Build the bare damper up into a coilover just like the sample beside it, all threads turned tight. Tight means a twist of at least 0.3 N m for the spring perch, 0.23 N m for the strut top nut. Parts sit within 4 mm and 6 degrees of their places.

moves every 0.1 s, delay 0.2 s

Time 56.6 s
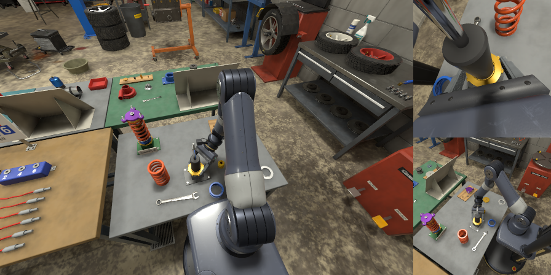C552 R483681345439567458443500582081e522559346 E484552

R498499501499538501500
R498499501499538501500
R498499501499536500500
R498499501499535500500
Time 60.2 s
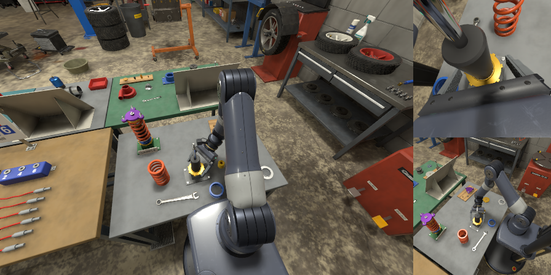C552 R484681345453567443423500564104e514563348 E484552

R503499498500461500500
R502500498500462500500
R502500499500462500500
R502500499500462500500
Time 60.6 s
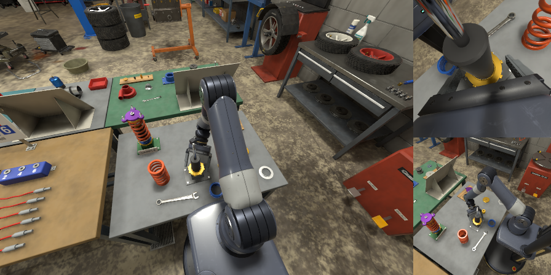C552 R485681345492567426401500511104e501568348 E484552

R502499499500462500500
R502499499500462500500
R502500500501461500500
R502500500501463500500
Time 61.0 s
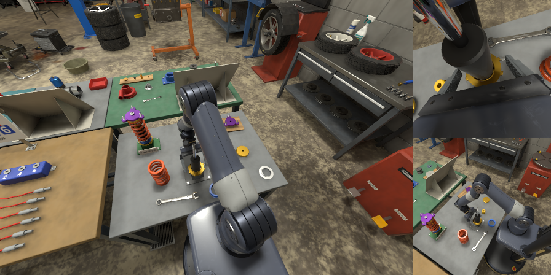C552 R486681345534567433411500455104e487570343 E484552

R502499500500470500500
R502499500500479500468
R501499501500488500500
R501499500
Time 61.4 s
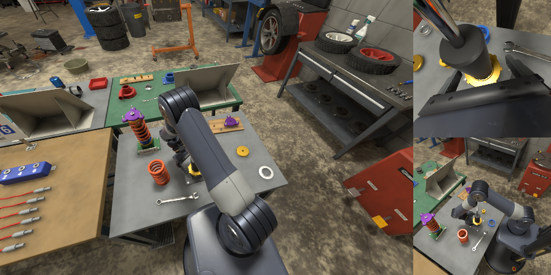C552 R486681345561567457443500418104e477569335 E484552

hold
hold
hold
R501500497500502500500
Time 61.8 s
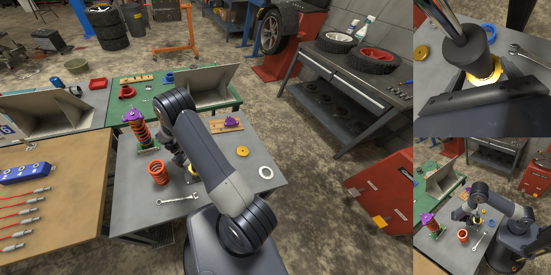C552 R486681346564567462449500414081e476569334 E484552

R500500497500507500500
R500500497500515500500
R500500496500526500500
R499500496500535500500
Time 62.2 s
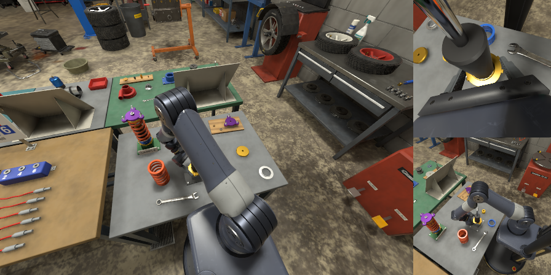C552 R486681346560567456441500420081e478569336 E484552

R499500496500538500500
R499500497500539500500
R499500497500539500500
R499500497500540500500
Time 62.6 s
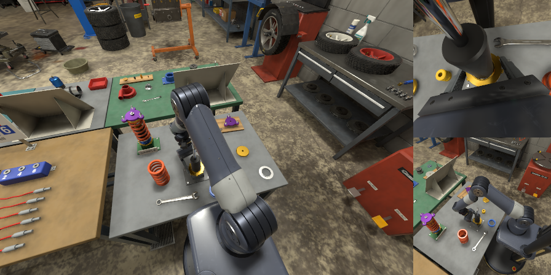C552 R486681345529567432408500461081e490570344 E484552

R499500498500540500500
R499500498499539500500
R498500499499539500500
R498500499500539500500
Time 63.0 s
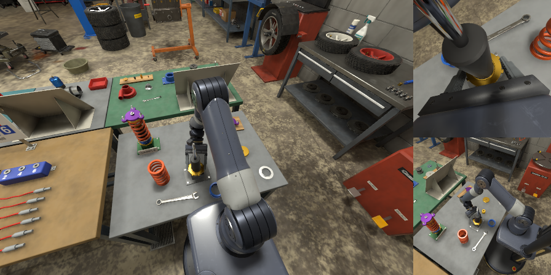C552 R485681345487567427402500518081e504567348 E484552

R498500499500539500500
R498499500500539500500
R498499500500539501500
R498499501499539501500
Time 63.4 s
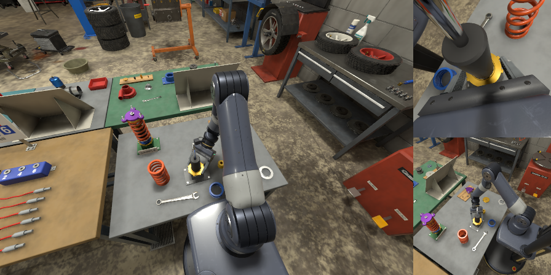C552 R484681345449567446428500569081e517562347 E484552

R498499501499539501500
R498499501500538500500
R498499501500538500500
R498499501499538501500
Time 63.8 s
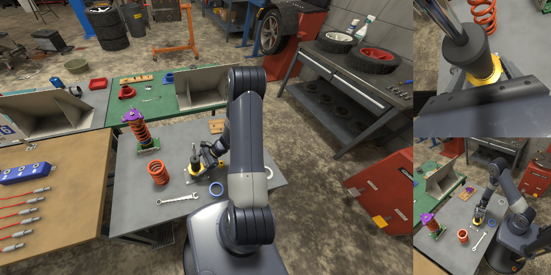C552 R483681346428567484478500597081e525558345 E484552

R498499501499537501500
R498499501499536501500
R498499500499530501500
R499499500499520501500
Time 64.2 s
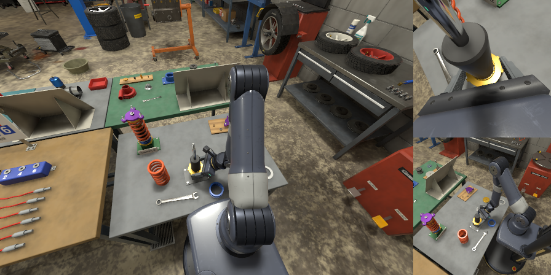C552 R483681347431567526534499594081e523558345 E484552

R499499499499511501500
hold
hold
R500499499500500500500
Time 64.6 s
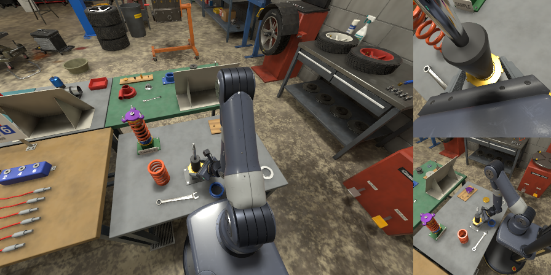C552 R483681347437567539552499585081e517560346 E484552

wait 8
R500499499500500501523
R499499499500499501500
R498499499499493501500
R499499499500485501500
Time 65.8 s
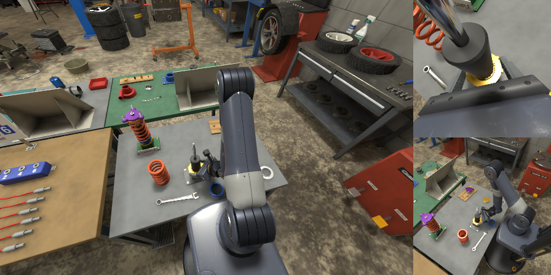C552 R483681347437567539552500585087e517560346 E484552

R500499499500475501500
R500499499500467500500
R501500498500463500500
R501500498500462500500
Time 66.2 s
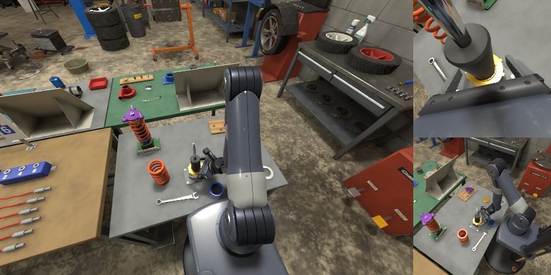C552 R482681346428567519526500597104e525557345 E484552

R502500497500462499500
R502500497500461499500
R502500497500461500500
R502500497499462500500
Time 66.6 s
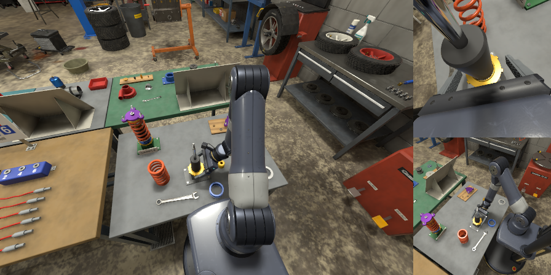C552 R483681346429567478470500595104e524558345 E484552

R502500496500461500500
R502500497500461500500
R503500498500462500500
R503500498500462500500
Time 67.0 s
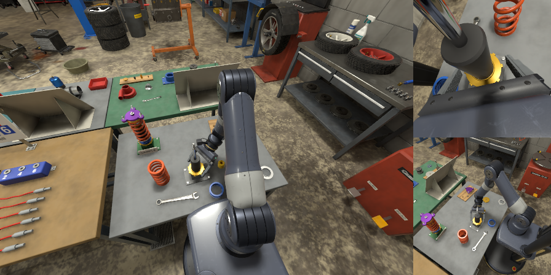C552 R484681345453567442422500563104e514564348 E484552

R503499498500462500500
R502499498500462500500
R502500499500463500500
R502500499500462500500
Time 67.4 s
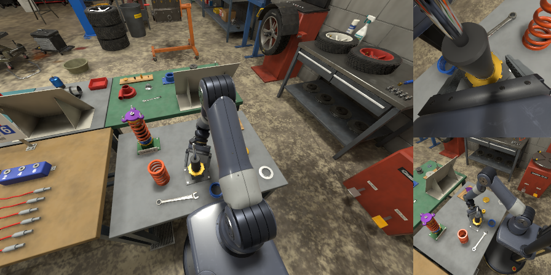C552 R485681345493567426401500510104e501568348 E484552

R502500499500461500500
R502499499500462500500
R503500500500462500500
R503499500500463500500
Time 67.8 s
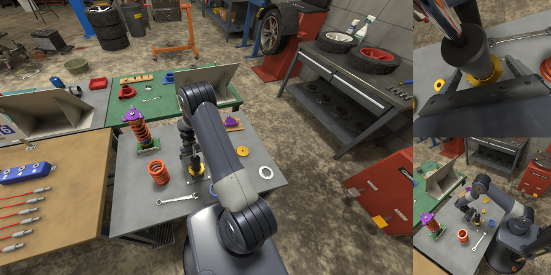C552 R486681345534567434411500454104e486571342 E484552

R502499500501470500500
R501499500501479500468
R501500500500489500500
hold
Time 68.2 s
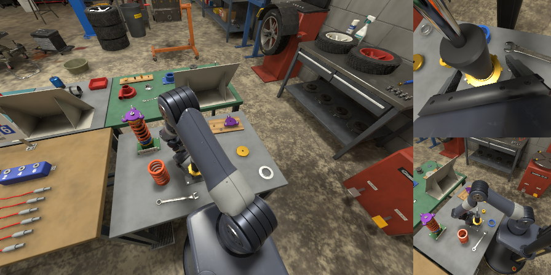C552 R486681345561567458444500417104e477569335 E484552

hold
hold
R500499498
hold
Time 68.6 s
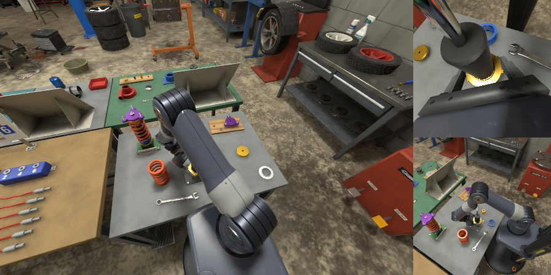C552 R486681346564567462449500414081e476569334 E484552

R500499498500507500500
R500499497500515500500
R499499497500526500500
R499499497500534500500
R499499497500539500500
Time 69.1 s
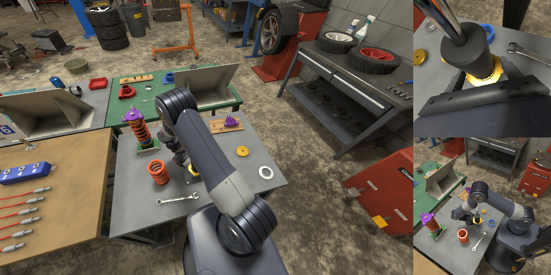C552 R486681345558567454438500422081e480570338 E484552

R499499497500539500500
R499499498500539500500
R499499498500539500500
R499499499500539500500
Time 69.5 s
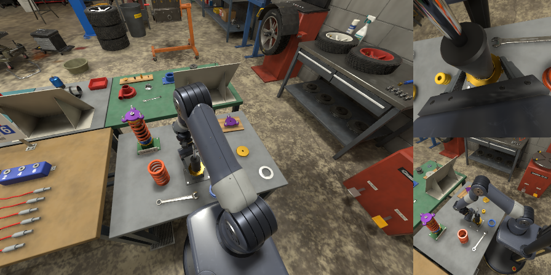C552 R486682345524567430405500468081e493570346 E484552

R499499499500538500500
R498499499500539500500
R498499500499539501500
R498499500499538501500
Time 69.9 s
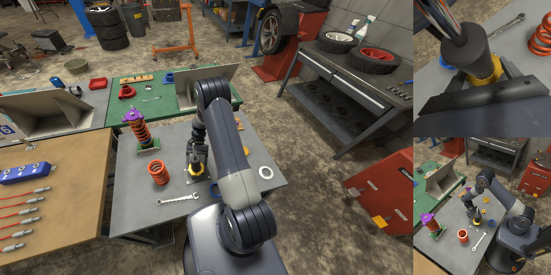C552 R485682345482567428403500525081e508566348 E484552

R498499501500538500500
R498499501500538500500
R498499501500538500500
R499499501500537500500
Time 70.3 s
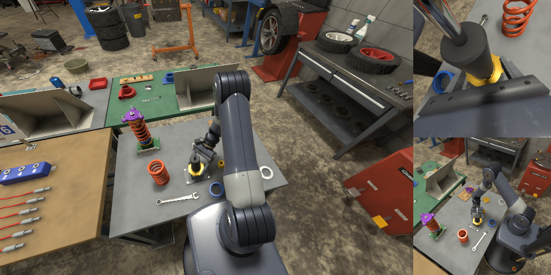C552 R483682345445567450434500575081e520561347 E484552

R498499501500538500500
R498498502500538500500
R499498501500537501500
R498498501500536501500
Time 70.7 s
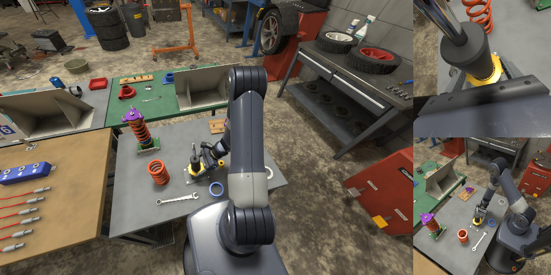C552 R483682346427567490486500599081e526558345 E484552

R498498501499534501500
R499498500500528501500
R499498500500521501500
R499498499500511501500
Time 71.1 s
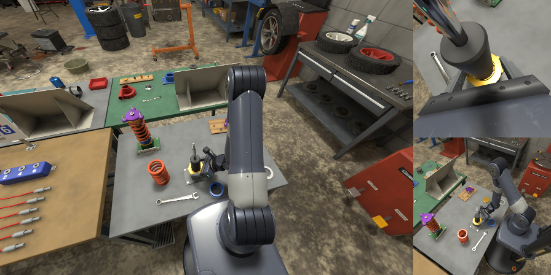C552 R483682347432568529539500592081e520559346 E484552

hold
R499498499500500501500
hold
R499498499500499501523
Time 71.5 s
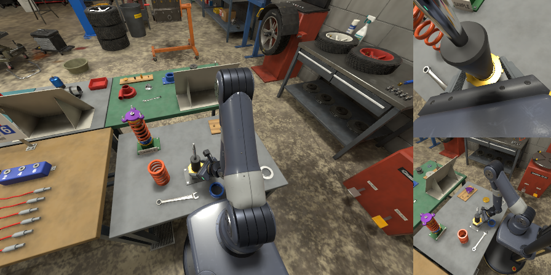C552 R483682347438568539553499585081e517560346 E484552

R499498499500500501500
hold
R499499500500494501500
R499500500500486501500
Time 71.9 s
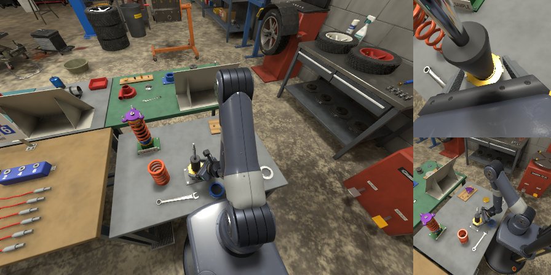C552 R483681347437567539553500585101e517560346 E484552

R499499499500477501500
R499499498500469500500
R501500498500464500500
R501500498500462500500
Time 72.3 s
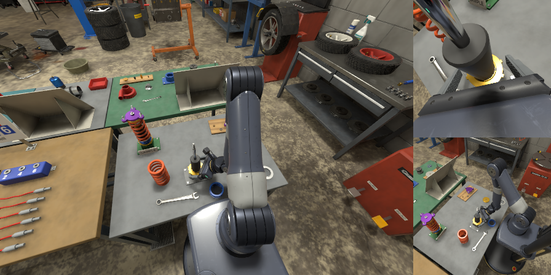C552 R482681346427567517523500597104e524558345 E484552

R502500497500461500500
R502500497500461499500
R502500497500461499500
R501499496500461500500
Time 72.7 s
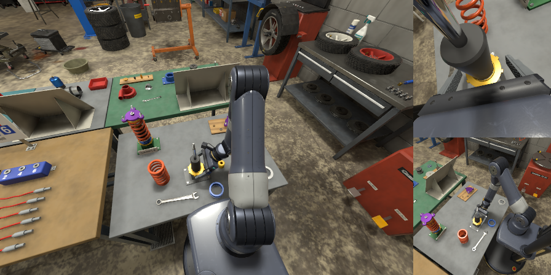C552 R483682346430567475467500594104e524559345 E484552

R502500496500462500500
R503500497500461500500
R503500497499461500500
R502500498500462500500
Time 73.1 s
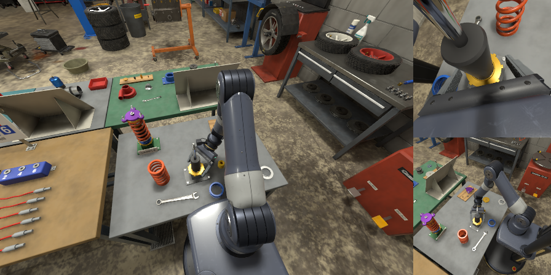C552 R484682345455567441420500560104e515563348 E484552

R502500498500462500500
R503499498500462500500
R503499499500462500500
R502500499500462500500
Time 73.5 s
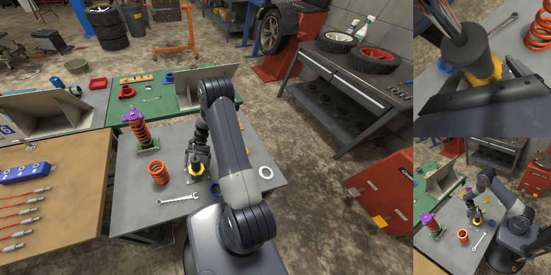C552 R485682345495567426400500506104e501568348 E484552

R502500499500462500500
R502499499500462500500
R502499500500462500500
R502500500500462500500
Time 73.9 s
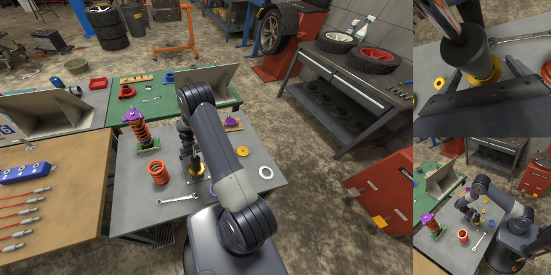C552 R486682345536567435413500451104e487571343 E484552

R502500500500469500500
R502499500501477500468
R502499501501487500500
R501499500500496500500
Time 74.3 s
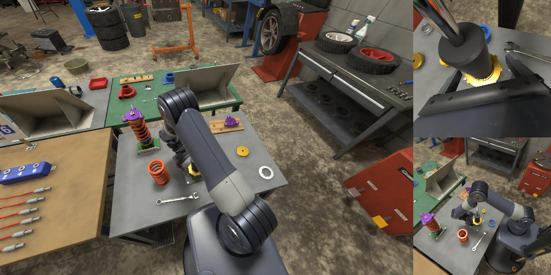C552 R486682345562567459445500416099e477569335 E484552

hold
hold
hold
hold
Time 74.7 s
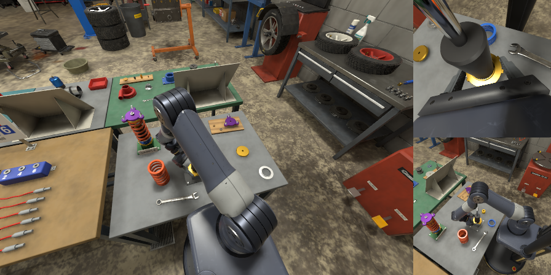C552 R487682346564567462448500414081e477569335 E484552

R500500498500505500500
R500500497500513500500
R500500497500524500500
R499500497500533501500
R499500497500538501500
R499500497500539500500
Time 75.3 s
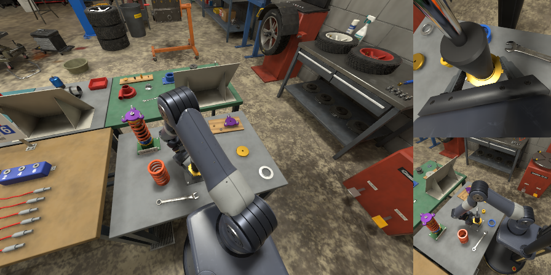C552 R486682345553567447429500429081e483570340 E484552

R499500498500538500500
R499500498500538500500
R499499499500538500500
R499499499500538500500
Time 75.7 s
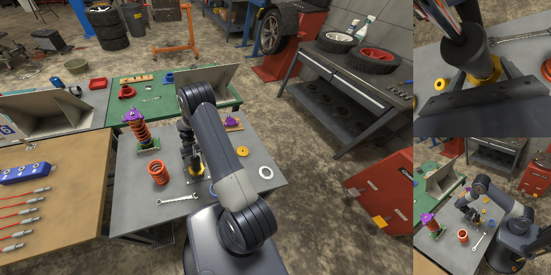C552 R485682345515567427402500480081e496570347 E484552

R498499499500538500500
R498499500500539501500
R498499500500539501500
R498499500500538501500
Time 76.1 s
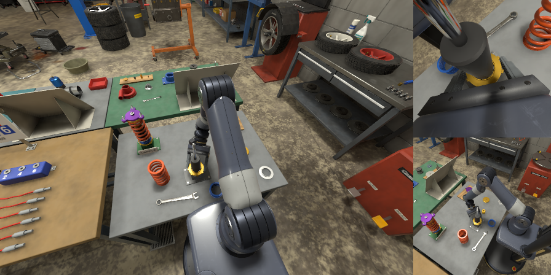C552 R484682345473567431407500537081e510565349 E484552

R498499501500538501500
R498499501500537501500
R498499501500537500500
R498499502500537500500
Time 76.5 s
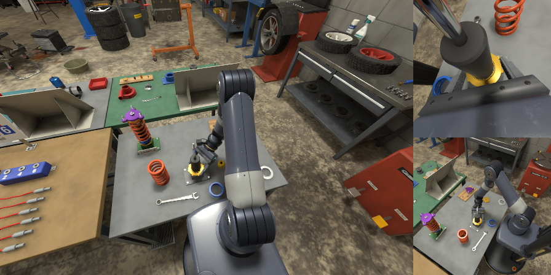C552 R483682345439567458443500582081e522560347 E484552

R498499502500537501500
R498499502500537501500
R498499501499537501500
R498499501499536501500
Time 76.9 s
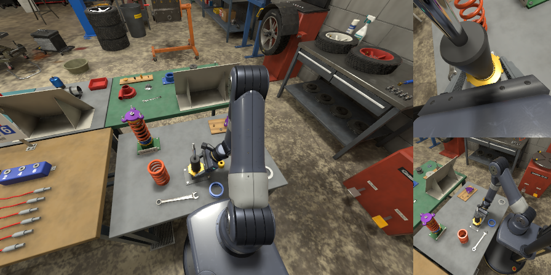C552 R482682346426567498497500600081e526558345 E484552

R499499500499530500500
R499499500499522501500
R499499499500512501500
R499499499500505501500
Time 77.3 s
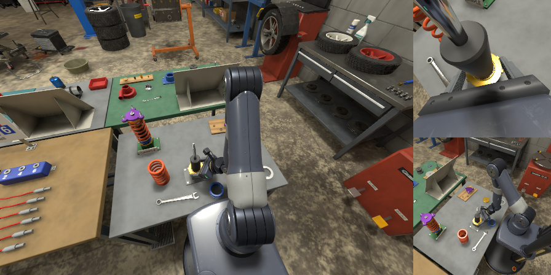C552 R483682347435568534546499589081e519560346 E484552

hold
hold
R501499499500500500500
hold
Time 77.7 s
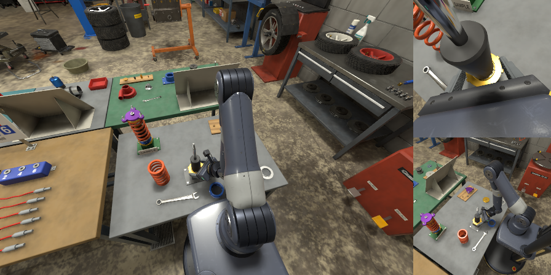C552 R483682347438567540553499585081e517561347 E484552

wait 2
R500499499500500500523
R499499499500499501500
R499499498500493501500
R498499500500486501500
R498499500500476500500
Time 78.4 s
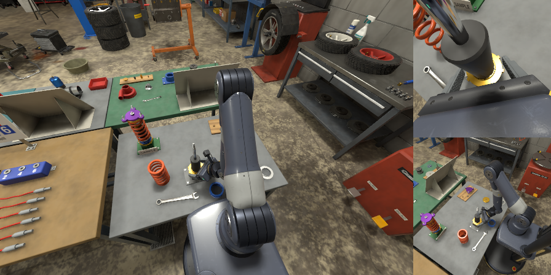C552 R483682347436567537550500587099e518561347 E484552

R499499499500468500500
R501499498500465500500
R501499498500464500500
R501500498500464500500
